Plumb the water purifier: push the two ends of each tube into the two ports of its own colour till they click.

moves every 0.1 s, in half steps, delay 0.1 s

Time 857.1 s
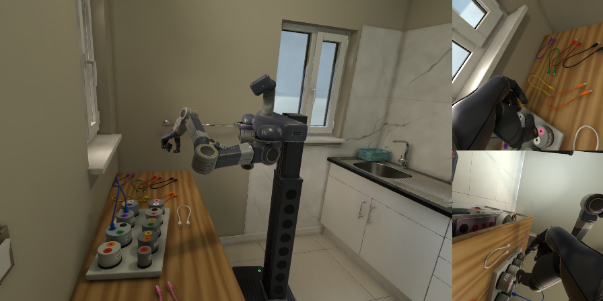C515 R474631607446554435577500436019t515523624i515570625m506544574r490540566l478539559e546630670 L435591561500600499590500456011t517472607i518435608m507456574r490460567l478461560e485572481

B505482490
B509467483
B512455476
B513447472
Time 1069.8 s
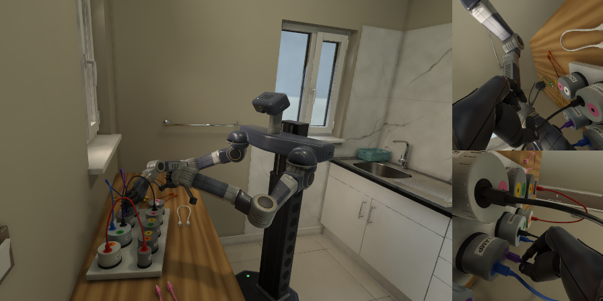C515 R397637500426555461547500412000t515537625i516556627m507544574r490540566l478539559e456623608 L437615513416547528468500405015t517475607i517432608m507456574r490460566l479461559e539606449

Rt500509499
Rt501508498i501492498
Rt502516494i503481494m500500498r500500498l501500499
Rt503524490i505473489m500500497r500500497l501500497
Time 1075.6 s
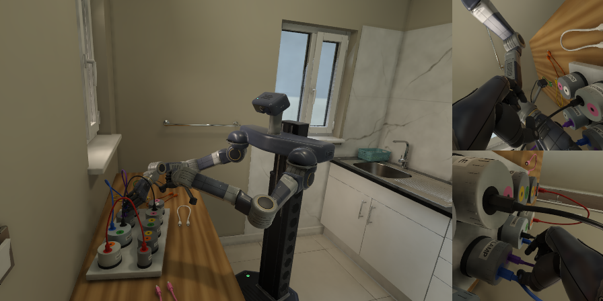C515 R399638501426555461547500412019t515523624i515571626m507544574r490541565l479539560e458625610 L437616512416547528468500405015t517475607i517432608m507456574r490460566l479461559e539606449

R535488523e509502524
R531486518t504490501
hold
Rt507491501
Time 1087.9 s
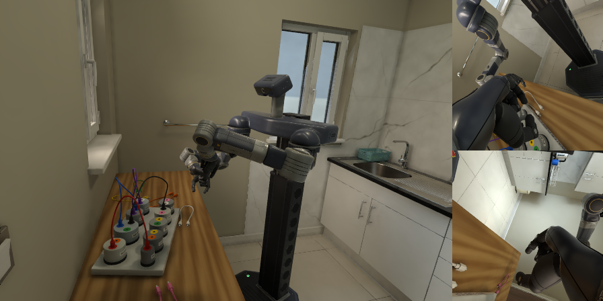C515 R475631539489554417599500487024t515520624i515574626m507544574r490540566l479539560e499623639 L489591477480598507467500406011t517472607i517435608m506456574r490460567l478461560e559558437

hold
B500501497
B500502487
B501505473
B502507459
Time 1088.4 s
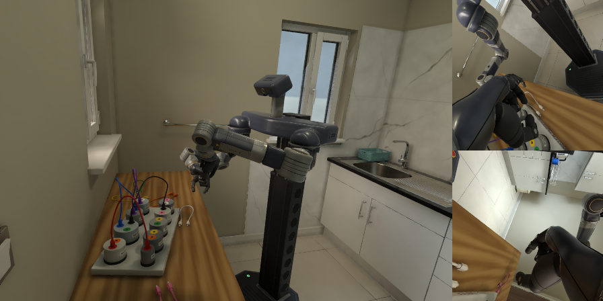C515 R475631540487554417599500485024t515520624i515574626m507544574r490540566l479539560e500623639 L488591478481598507465500406011t517472607i517435608m506456574r490460567l478461560e557558437

B502509447
B502511438
B502512431
B503513427
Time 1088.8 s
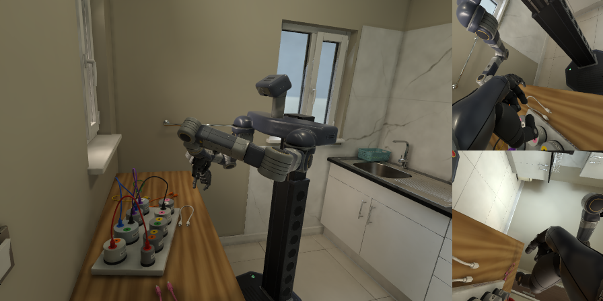C515 R474631551475554420596500470024t515520624i515574626m507544574r490540566l479539560e515623645 L478591487482598510452500413011t517472607i517435608m506456574r490460567l478461560e541558437

B503513427
B503512429
B502511435
B502510443
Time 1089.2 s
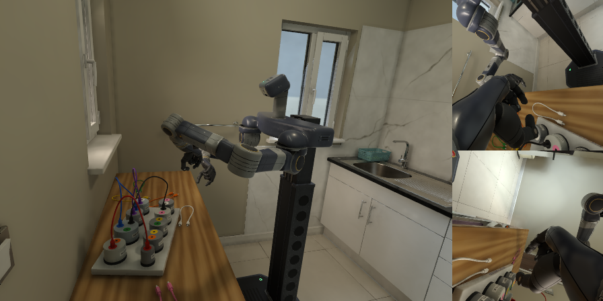C515 R477631567458554427587500450024t515520624i515574626m507544574r490540566l479539560e537623650 L467591504485598514434500425011t517472607i517435608m506456574r490460567l478461560e517558441

B502508453
B501506465
B500503479
B500501491
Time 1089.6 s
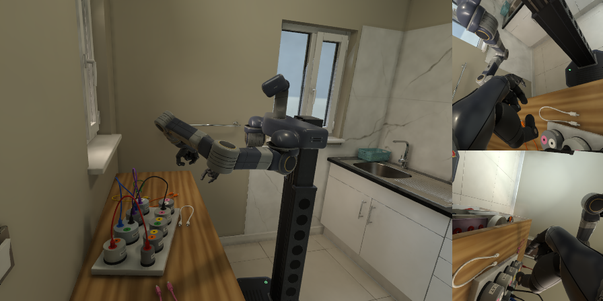C515 R481631577448554434578500438024t515520624i515574626m507544574r490540566l479539560e552623651 L461591516487598516423500436011t517472607i517435608m506456574r490460567l478461560e501558447

B500502490
B499504478
B497506463
B496508451
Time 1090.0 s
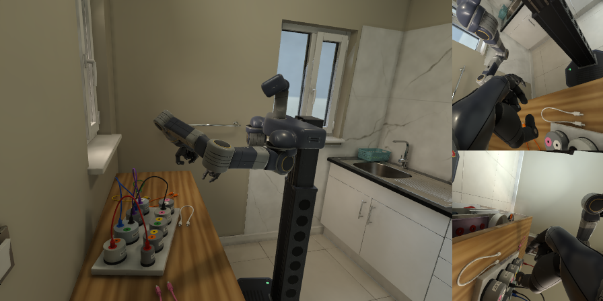C515 R482631580445554437576500435024t515520624i515574626m507544574r490540566l479539560e557623650 L460591520487598516421500439011t517472607i517435608m506456574r490460567l478461560e497558449

B496510441
B496511433
B496512428
B496512427
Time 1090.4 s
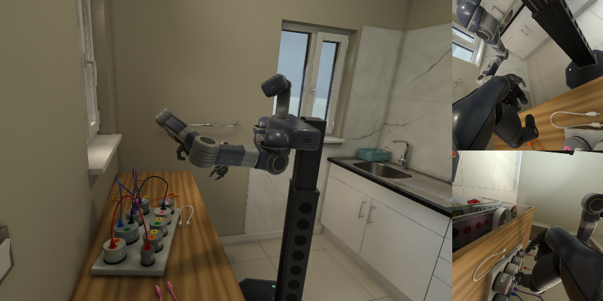C515 R492631591435554447563500423024t515520624i515574626m507544574r490540566l479539560e577623648 L460591536490598518411500454011t517472607i517435608m506456574r490460567l478461560e484558460

B496512428
B496511433
B496510440
B497508450
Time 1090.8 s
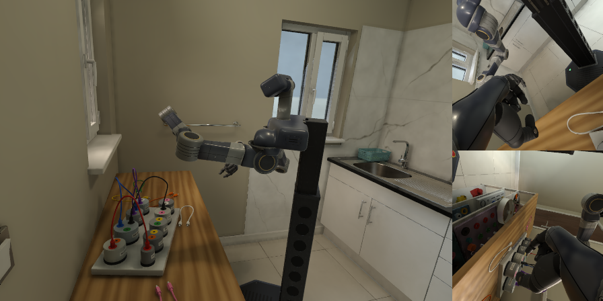C515 R507631604424554464543500410024t515520624i515574626m507544574r490540566l479539560e606623637 L463591558495598520403500476011t517472607i517435608m506456574r490460567l478461560e467558479

B497507461
B498504475
B499502489
hold
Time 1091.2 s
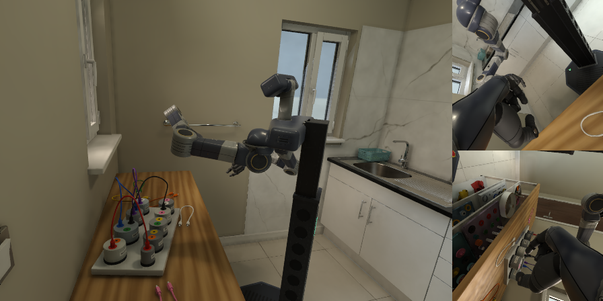C515 R514631607421554472534500406024t515520624i515574626m507544574r490540566l479539560e614623632 L465591566497598520401500486011t517472607i517435608m506456574r490460567l478461560e463558486

hold
hold
hold
L502526497
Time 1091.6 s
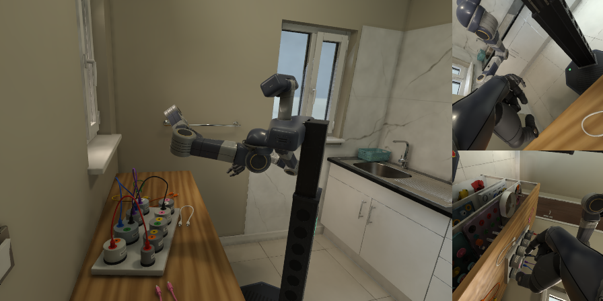C515 R514631608421554472534500406024t515520624i515574626m507544574r490540566l479539560e614623632 L465591567497598520401500486011t517472607i517435608m506456574r490460567l478461560e463558486

L501556494
L500580493e497542485
L500592493500498500500e498540487
L502598492e499548486
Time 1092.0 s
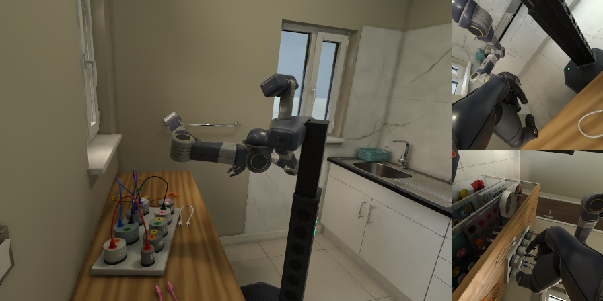C515 R514631608421554472533500406024t515520624i515574626m507544574r490540566l479539560e614623632 L465604566497598520401500486011t517472607i517435608m506456574r490460567l478461560e462566484

L502598492e501550487
L502598492e502552492
L500600493e504550493
L500598493500498500500e506548494
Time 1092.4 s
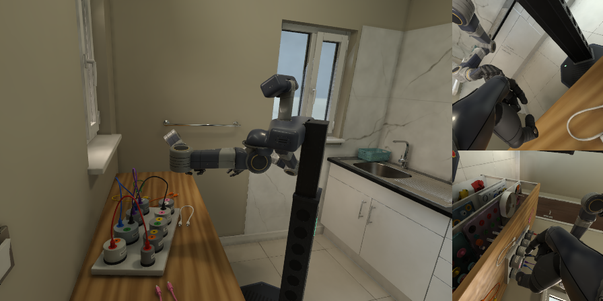C515 R514630607421554472534500406024t515520624i515574626m507544574r490540566l479539560e614622632 L465626565497598520401500485011t517472607i517435608m506456574r490460567l478461560e462577482

L501600491e507550495
L501598494e509550501
L501596494e511548502
L501584494502498501500e510542503
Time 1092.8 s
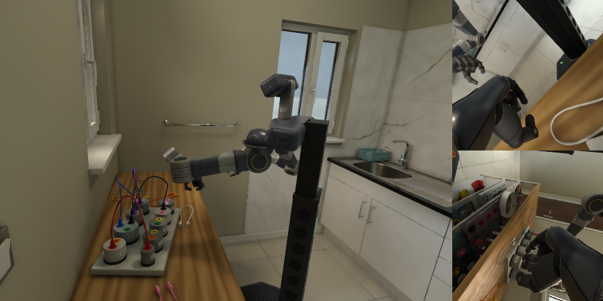C515 R514631607421554472534500406024t515520624i515574626m507544574r490540566l479539560e614623632 L465648563497598520401500485011t517472607i517435608m506456574r490460567l478461560e464588482

L501564494
L500534496
hold
hold
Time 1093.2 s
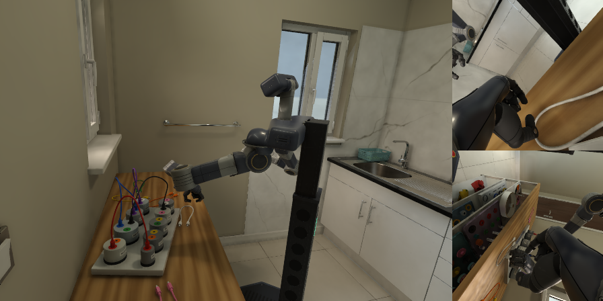C515 R514631607421554472533500406024t515520624i515574626m507544574r490540566l479539560e614622632 L465660563497598521401500484011t517472607i517435608m506456574r490460567l478461560e465593482

hold
hold
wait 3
L505520496500504500500
L507540492500508500500
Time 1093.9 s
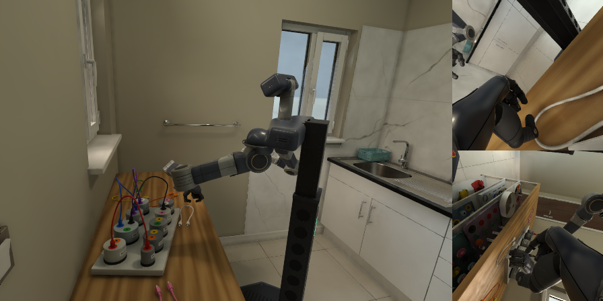C515 R514631607421554472534500406024t515520624i515574626m507544574r490540566l479539560e614622632 L465660563497598521401500484011t517472607i517435608m506456574r490460567l478461560e465593482

L507546492500508500500
L503538495499506502500
L504532498e501508510
L502526497
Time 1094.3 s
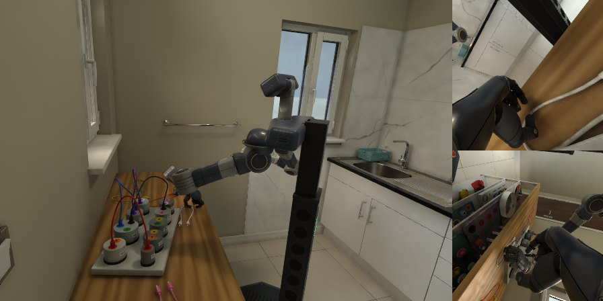C515 R514631607421554472533500406024t515520624i515574626m507544574r490540566l479539560e614622632 L466669562498598521401500489011t517472607i517435608m506456574r490460567l478461560e467597484

L501514498
L501504498
hold
hold
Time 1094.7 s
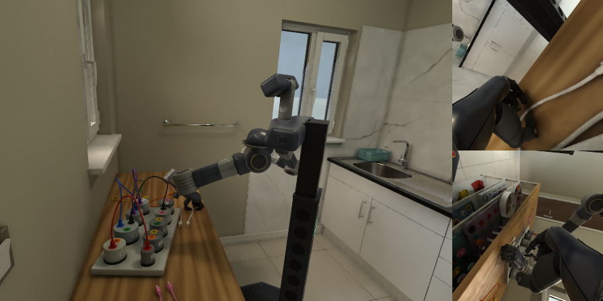C515 R514631608421554472534500406024t515520624i515574626m507544574r490540566l479539560e614623632 L466672562498598521401500489011t517472606i518435607m506456574r490460567l478461560e467598485

Lt500495500i500504501
hold
hold
Li500504501
L499504497t500499500i500504501
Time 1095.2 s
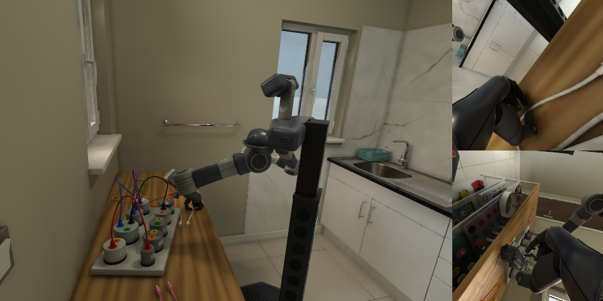C515 R514631608421554472534500406024t515520624i515574626m507544574r490540566l479539560e614623632 L466672562498598521401500489005t517467606i518438607m506456574r490460567l478461560e467598485

Lt500498500i500504501
Lt500498500i500504501
Lt500497500i500504501
Lt500497500i500504501
Lt500497500i500504501
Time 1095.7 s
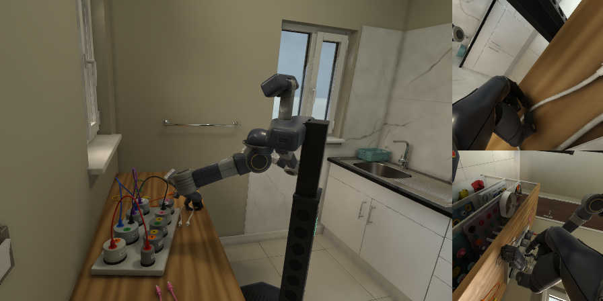C515 R514631608421554472534500406024t515520624i515574626m507544574r490540566l479539560e614623632 L466672562498598521401500489001t517465607i518442607m506456574r490460567l478461560e467598485

Li500504501
Lt500498500i501504500
Lt500497500i501504500
Lt500496500i501504500
Lt500496500i500504500
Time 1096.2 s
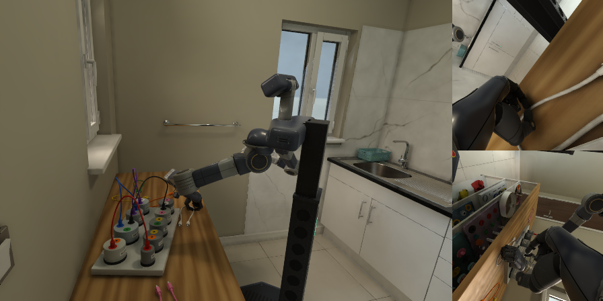C515 R514631608421554472534500406024t515520624i515574626m507544574r490540566l479539560e614623632 L466671562498598521401500489000t518461607i519446608m506456574r490460567l478461560e467598485

Lt500500499i500501500
Lt501489493i501510494m500500498r500500498l501500499
Lt503480485i504519486m500500497r500500497l501500497
Lt504473479i504524480
Li500522483m500500497r500500497
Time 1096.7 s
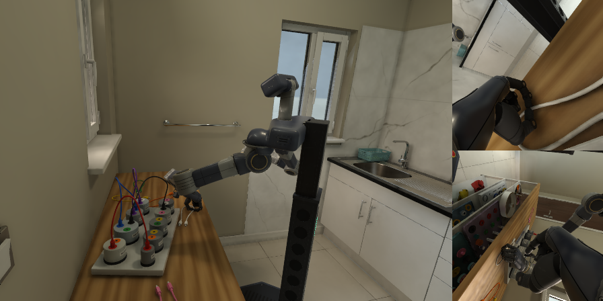C515 R514631608421554472534500406024t515520624i515574626m507544574r490540566l479539560e614623632 L466671561498598520401500489000t519461606i522447607m506456572r490460564l479461558e467598485

L500502500i504523481m500500497r500500497l501500498
L502496501m500500497l501500498
L501482503i506524480m500500497r500500497l500500498
L502466501502498501500m500500497r500500497l500500498
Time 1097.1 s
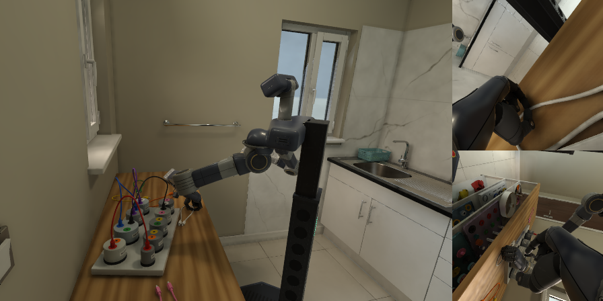C515 R514631607421554472534500406024t515520624i515574626m507544574r490540566l479539560e614623632 L466671561498598520401500489000t517461607i519446608m506456569r490460561l479461555e467598485

L502450497503496499500t504477482i505522483m500500497l500500498
L502438497504494500500t503480486i504519486m500500497r500499497l500499498e494470478
L501424498504494500500t502484490i503515490m500500497l500499498e493462475
L501414498506492501500t502486491i503514491m500500497r500499497l500499498e495462472
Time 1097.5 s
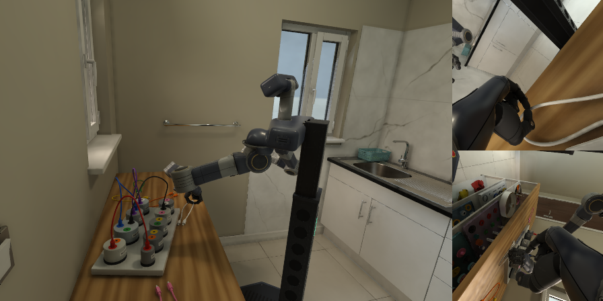C515 R514631607421554472534500406024t515520624i515574626m507544574r490540566l479539560e614623632 L466659561497597523401500486000t517461607i519446609m507456565r490460558l479460553e466594481

L504404498506490501500m500499498l500499498e497462468
L504398498508488502500r499499499e499460469
L502396497508486502500t502484490i503515490r499498499l500499499e501460470
L503396499508484502500i503514490e503460471
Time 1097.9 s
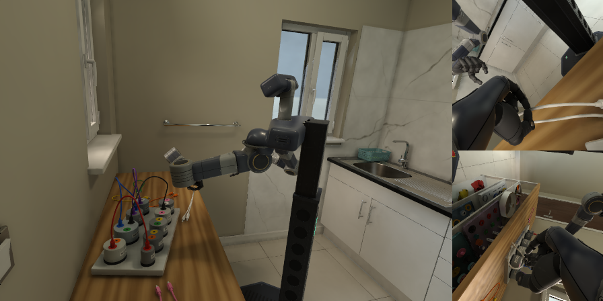C515 R514631607421554472534500406024t515520624i515574626m507544574r490540566l479539560e614623632 L466638561493596527402499478000t517461607i519446609m507455563r490459556l478459551e465585474

L503396502508484502500i503515490e503458474
L505396507510486503500t503482488i504517488e503456479
L506398513511486502500t503479485i504519485e502456489
L510402519511484502500t504477483i505521483e501460498
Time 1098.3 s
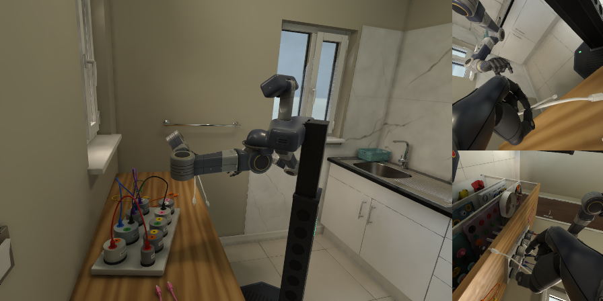C515 R514631607421554472534500406024t515520624i515574626m507544574r490540566l479539560e614623632 L466613563487594533406499466000t517461607i519446609m507455563r490457556l478458550e466573468

L510406527510484503500t505475480i506523480e499456506
L512412532507486504500t505473478i506525478e496458514
L512420535508488502500e497458517
L513432533508488502500
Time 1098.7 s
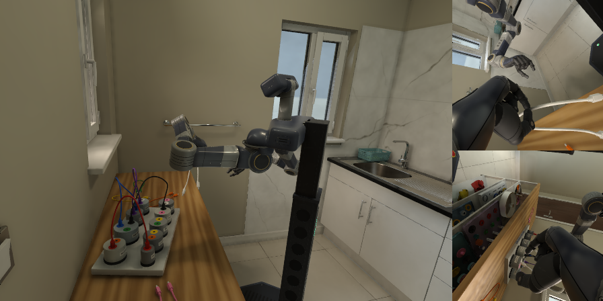C515 R514631607421554472534500406024t515520624i515574626m507544574r490540566l479539560e614623632 L468595569482591536410499456000t517461607i519446609m507455563r490457556l478458550e466566469

L513446530505490503500
L510456527505492503500
L507468520t505474479i506524479
L505478512503496502500t504478484i505521484m500499499r500499499
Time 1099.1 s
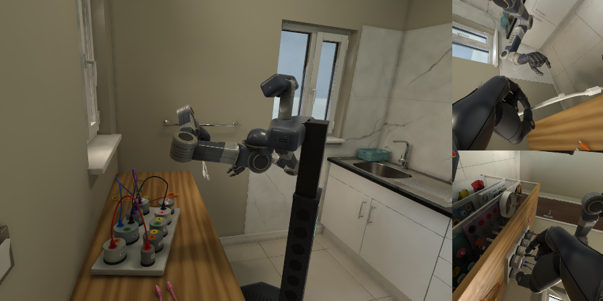C515 R514631608421554472534500406024t515520624i515574626m507544574r490540566l479539560e614623632 L470584576478589539413500450000t517460608i519446609m507455563r490457556l478458550e465559473

L503488506t503482487i504517487m500499498l500499499e501490503
Lt502485491i503514491e501492503
Lm500501500
Lm500500501l500501501
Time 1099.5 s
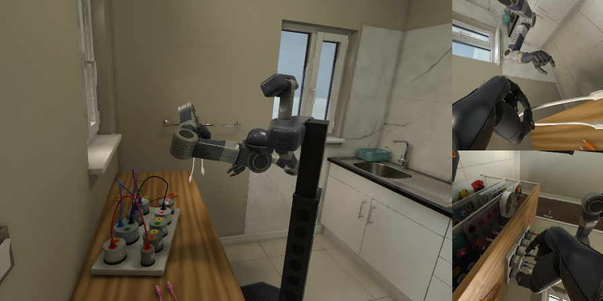C515 R514631607421554472534500406024t515520624i515574626m507544574r490540566l479539560e614623632 L470582577477589539414500449000t517461608i519446609m507454561r490457555l478457550e465556474

Lr500500501
Li503514490m500500501
hold
L504500498l501500500
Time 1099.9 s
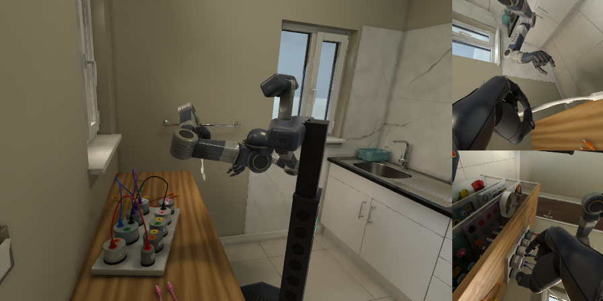C515 R514631607421554472534500406024t515520624i515574626m507544574r490540566l479539560e614623632 L470582577477589539414500449000t517461608i519446609m507455562r490457556l477458551e465556474

hold
hold
hold
hold
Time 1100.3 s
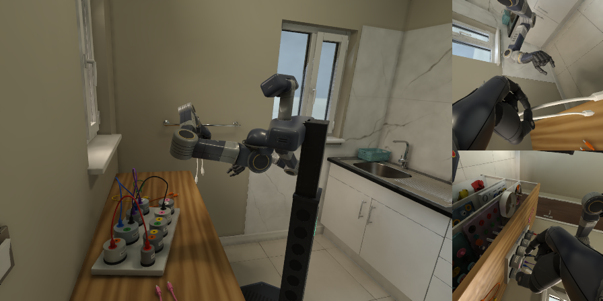C515 R514631607421554472534500406024t515520624i515574626m507544574r490540566l479539560e614623632 L471582577477589539414500449000t517461608i519446609m507455562r490457556l478458551e465556474

B502497508
B505492523
B510486540
B513482553
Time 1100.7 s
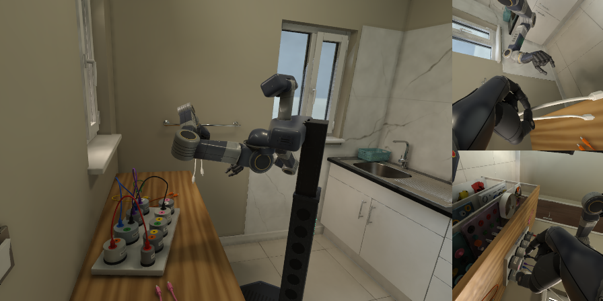C515 R511630607422554469538501407024t515520624i515574626m507544574r490540566l479539560e611623635 L468582575475589538416500445000t517461608i519446609m507455562r490457556l478458551e467556472

B516479562
L502500501 B517477566
B517477565
B515480559
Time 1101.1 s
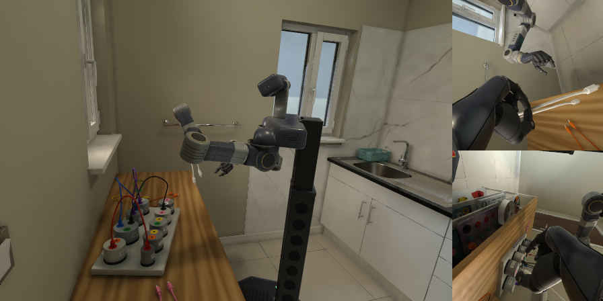C515 R493631605431554453556500417024t515520624i515574626m507544574r490540566l479539560e583623654 L458582564468589532430500429000t517461608i519446609m507455562r490457556l478458551e480557463

B512484548
B508489533
B503495517
B501496510
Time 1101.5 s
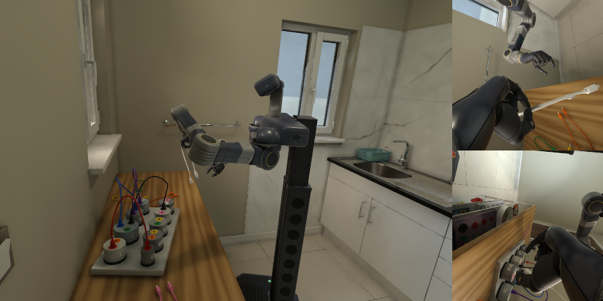C515 R484631602436554445565500424024t515520624i515574626m507544574r490540566l479539560e569623660 L454582558464589528438500422000t517461608i519446609m507455562r490457556l478458551e487556459

B501492518
B504485535
B506478551
B507473561
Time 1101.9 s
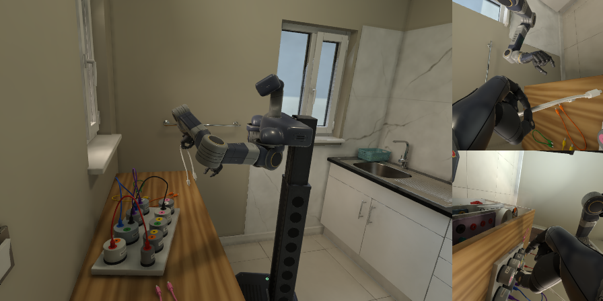C515 R481630599440554441570501429024t515520624i515574626m507544574r490540566l479539560e563623663 L454582553462589526444500417000t517461608i519446609m507455562r490457556l478458551e491556458

B507471565
B507472565
B507475560
B505479550
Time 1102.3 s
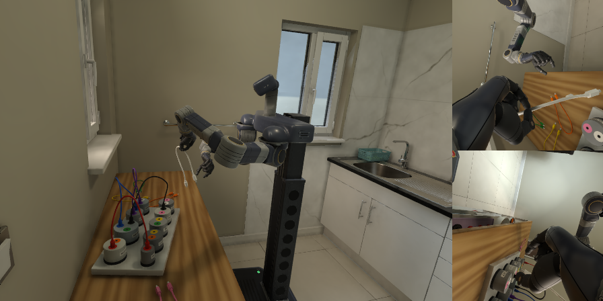C515 R470631594453554430583500444024t515520624i515574626m507544574r490540566l479539560e539623672 L453582544458589518461500408000t517461608i519446609m507455562r490457556l478458551e508556457

B503485535
B502492518
hold
hold
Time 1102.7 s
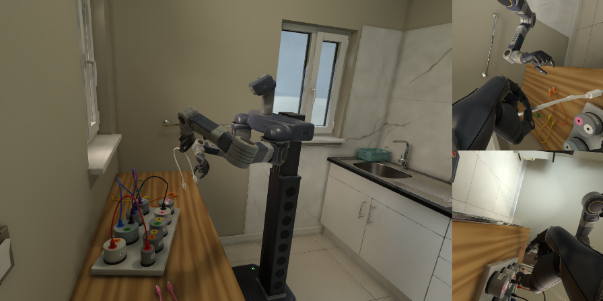C515 R466631591459554426588500452024t515520624i515574626m507544574r490540566l479539560e525623675 L453582539457589514469500405000t517461608i519446609m507455562r490457556l478458551e518556458

hold
hold
hold
hold
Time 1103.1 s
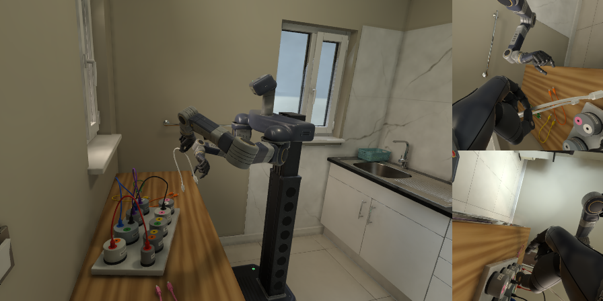C515 R467631590459554427587500451024t515520624i515574626m507544574r490540566l479539560e525623675 L454582539457589514469500405000t517461608i519446609m507455562r490457556l478458551e518556458

hold
hold
hold
hold
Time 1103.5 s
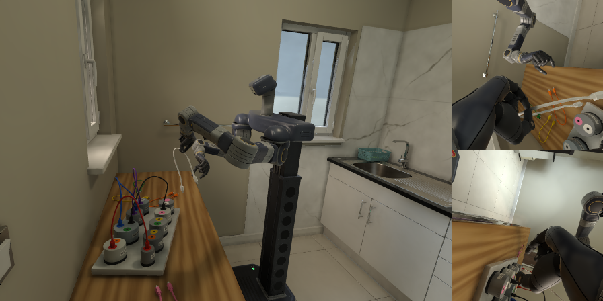C515 R466631590459554427587500451024t515520624i515574626m507544574r490540566l479539560e525623675 L454582539457589514469500405000t517461608i519446609m507455562r490457556l478458551e518556458

hold
hold
hold
hold
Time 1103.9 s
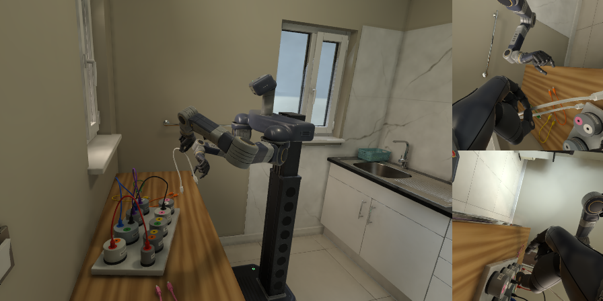C515 R466631590459554427587500451024t515520624i515574626m507544574r490540566l479539560e525623675 L454582539457589514469500405000t517461608i519446609m507455562r490457556l478458551e518556458

hold
hold
hold
hold
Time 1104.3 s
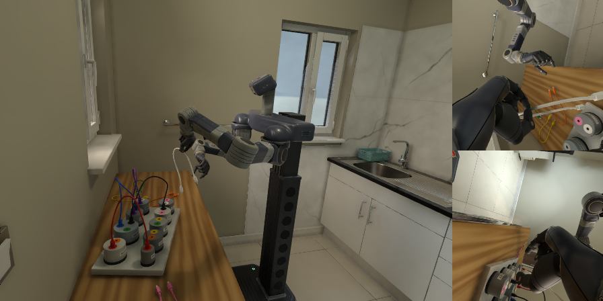C515 R466631590459554427587500451024t515520624i515574626m507544574r490540566l479539560e525623675 L454582539457589514469500405000t517461608i519446609m507455562r490457556l478458551e518556458

hold
hold
hold
R498496503501502498500 L501498505
R494492506500502496500 L500498512
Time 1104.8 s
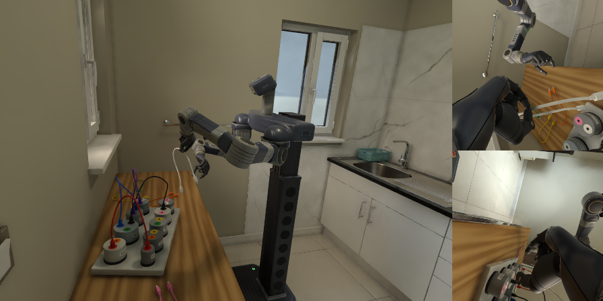C515 R466631590459554427587500451024t515520624i515574626m507544574r490540566l479539560e525623675 L454582539457589514469500405000t517461608i519446609m507455562r490457556l478458551e518556458

R492490509500502496500 L497500521
R490488510500504496500 L493500528
R489486512500504493500 L491498536
R486486513500504493500 L491498543e473488523
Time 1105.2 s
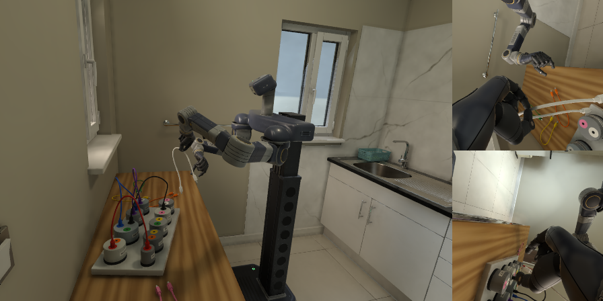C515 R464628592460556428586497449024t515520624i515574626m507544574r490540566l479539560e523621676 L452582544457589514469500405000t517461608i519446609m507455562r490457556l478458551e515556460

R486486513500504493500 L491498552e469484530
R486484513500506493500 L487498559e463488536
R486484513501506491500 L485498563e460488542
R485484514501506491500 L485498563500502500500e462488543
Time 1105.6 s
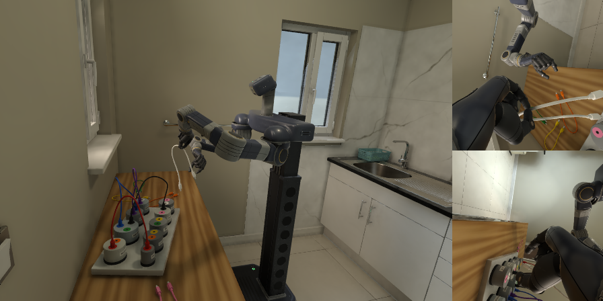C515 R460625595460559429584491446024t515520624i515574626m507544574r490540566l479539560e520619677 L449582556457589514469500405000t517461608i519446609m507455562r490457556l478458551e508553466

R486484513501504491500 L485498563
R486484513501504494500 L486498561
R486484513501504494500 L486498561
R485484514501506491500 L487498559e470492548
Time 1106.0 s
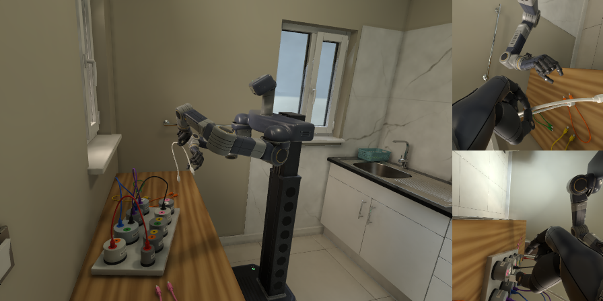C515 R457622599462561431581487443024t515520624i515574626m507544574r490540566l479539560e517616679 L445582570457589514468500405000t517461608i519446609m507455562r490457556l478458551e500551476

R486484513501506491500 L490498554e475492543
R487484511500504493500 L492498546e477498540
R490484510500504493500 L492498537e483498534
R491486508500504496500 L493500528e487500527
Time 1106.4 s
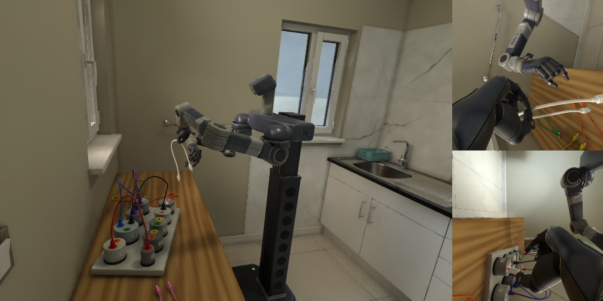C515 R453619602464564432578481441024t515520624i515574626m507544574r490540566l479539560e514613680 L442582582457589514468500405000t517461608i519446609m507455562r490457556l478458551e494550486

R492490507500504496500 L497498521502502501500e491500520
R494492506 L499498513e492504514
R498494503501502498500 L501498505e496502507
hold
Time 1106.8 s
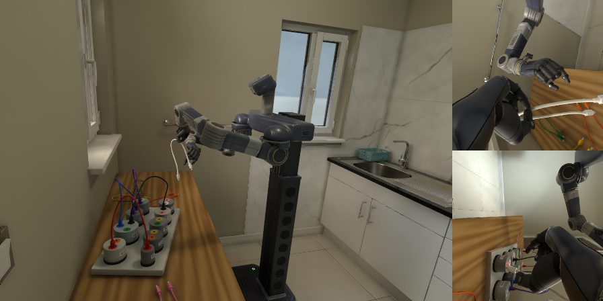C515 R451617604464565433576479439024t515520624i515574626m507544574r490540566l479539560e512612681 L441582586457589515467500405000t517461608i519446609m507455562r490457556l478458551e492550491

hold
hold
hold
hold
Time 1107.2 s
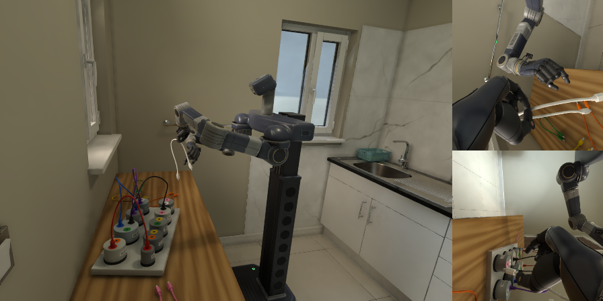C515 R451617604464565433576479438024t515520624i515574626m507544574r490540566l479539560e512611681 L441582586457589515467500405000t517461608i519446609m507455562r490457556l478458551e492550491

L504498498
hold
hold
L502498497
